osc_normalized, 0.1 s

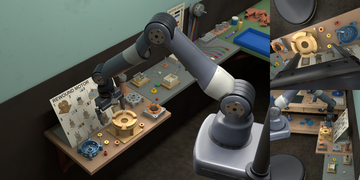R 559 -24 119, -12 -8 -99, 43 89 -12, 110. Base. Camera 54 1064 1189, 27 -74 -62, -94 -34 -1

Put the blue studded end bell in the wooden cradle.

[0.054, 0.131, 0.008, -0.001, -0.060, 0.052, -1.00, 0.000, 0.000, 0.000]
